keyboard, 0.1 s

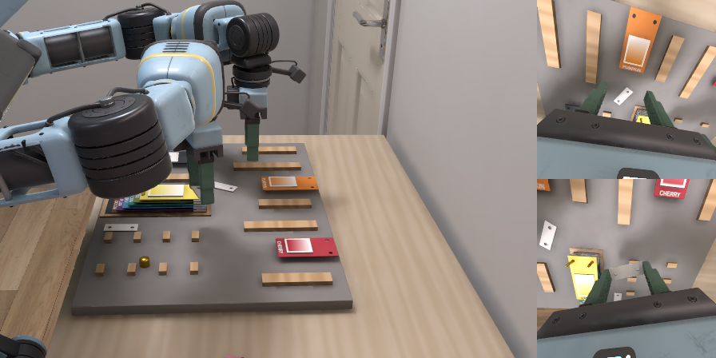R -95 511 1007, 4 100 -3, 37 -4 -93, 55. L -18 509 1183, 1 100 -1, 7 -1 -100, 65. Base. Camera 1410, 1 44 90, 100 -3 0

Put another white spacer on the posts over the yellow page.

R> a3 f1 w20 i1 e4 l2 x10 L> d17 f3 w14 i1
